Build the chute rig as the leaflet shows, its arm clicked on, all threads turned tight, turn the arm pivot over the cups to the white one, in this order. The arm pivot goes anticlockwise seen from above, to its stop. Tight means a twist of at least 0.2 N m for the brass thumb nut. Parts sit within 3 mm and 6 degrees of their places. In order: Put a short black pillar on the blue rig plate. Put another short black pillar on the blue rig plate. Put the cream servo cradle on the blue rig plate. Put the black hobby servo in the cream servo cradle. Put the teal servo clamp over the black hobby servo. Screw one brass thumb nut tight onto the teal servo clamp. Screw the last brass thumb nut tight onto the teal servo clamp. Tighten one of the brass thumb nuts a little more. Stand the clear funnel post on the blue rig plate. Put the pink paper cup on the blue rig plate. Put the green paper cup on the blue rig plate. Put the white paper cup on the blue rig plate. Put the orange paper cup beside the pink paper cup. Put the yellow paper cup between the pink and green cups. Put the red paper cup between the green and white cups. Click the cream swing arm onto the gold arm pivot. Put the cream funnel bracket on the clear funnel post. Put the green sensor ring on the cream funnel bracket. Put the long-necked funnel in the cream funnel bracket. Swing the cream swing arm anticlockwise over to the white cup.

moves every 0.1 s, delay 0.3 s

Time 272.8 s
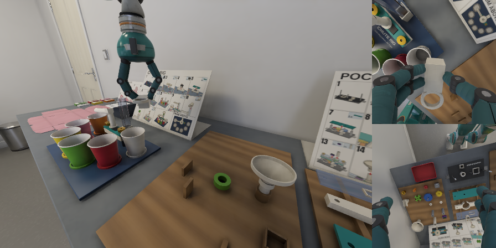C524 R585476200500600500430500571126t500425646i512574647m488574647e586442128 L461516346500600500600500508025t500522645i512480647m488479646e392447317 E546524

L464490528500529501500
L466490526500527501500
L473493521500522500500
L480498515500516500500
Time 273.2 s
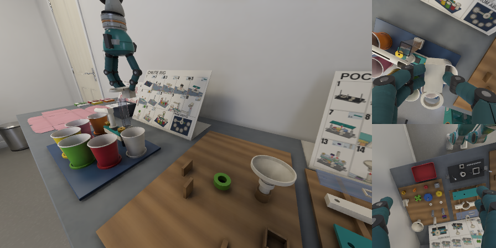C524 R585476200500600500430500571126t500425646i512574647m488574647e586442128 L444511359500600501593500464025t500522645i512480647m488479646e387443311 E546524

L489507509500510501500t500484494i500514495m500511496
L495514504501505501500t500487496i500512496m500509497
L498511501
hold
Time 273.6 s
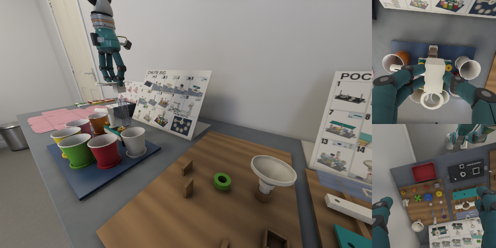C524 R585476200500600500430500571126t500425646i512574647m488574647e586442128 L435511366501600501581500441025t500522645i512480647m488479646e386442309 E546524

hold
hold
L501502500499498499500
L501504500499496498500
L500505500500497498500
